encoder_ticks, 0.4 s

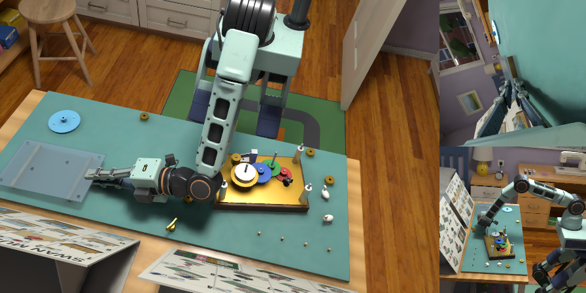R joints -2 67 -4 83 101 -72 57, 588 -274 42, 2 -96 -29, 0 29 -96, 7. Torso joints 279. Base. Camera 980 57 772, -61 -7 -79, -22 97 9
2024,2806,2002,2987,3192,1227,2701,7,279,0,0,2048

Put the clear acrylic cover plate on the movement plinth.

2011,2816,1992,2982,3187,1205,2708,0,279,0,0,2048
